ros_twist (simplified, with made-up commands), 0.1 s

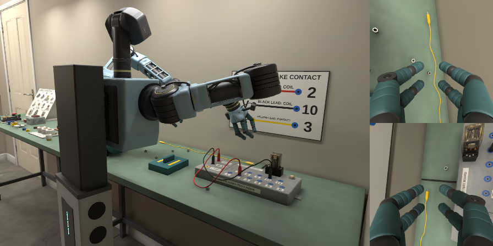R 518 -239 175, 47 -29 -83, -88 -25 -41, 24, tips 19 -20 131, 19 20 131, -19 20 131, -19 -20 131. L 452 162 177, 41 36 -84, 90 0 44, 24, tips 19 20 131, 19 -20 131, -19 -21 131, -19 20 131. Base. Camera -397 -794 413, 68 71 -19, 72 -69 2

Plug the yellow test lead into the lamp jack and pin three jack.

right_twist: {linear: {x: 0.064, y: 0.120, z: -0.087}, angular: {x: -0.42, y: 0.30, z: 0.17}}
right_gripper: {position: 0.024}
right_thumb: {thumb_x: 0.000, thumb_y: 0.000, thumb_z: 0.000}
right_index: {index_x: 0.000, index_y: 0.000, index_z: 0.000}
right_middle: {middle_x: 0.000, middle_y: 0.000, middle_z: 0.000}
right_ring: {ring_x: 0.000, ring_y: 0.000, ring_z: 0.000}
left_twist: {linear: {x: 0.049, y: 0.198, z: -0.076}, angular: {x: 0.37, y: 0.48, z: -0.15}}
left_gripper: {position: 0.024}
left_thumb: {thumb_x: 0.000, thumb_y: 0.000, thumb_z: 0.000}
left_index: {index_x: 0.000, index_y: 0.000, index_z: 0.000}
left_middle: {middle_x: 0.000, middle_y: 0.000, middle_z: 0.000}
left_ring: {ring_x: 0.000, ring_y: 0.000, ring_z: 0.000}
cmd_vel: {linear: {x: 0.000, y: 0.000}, angular: {z: 0.00}}
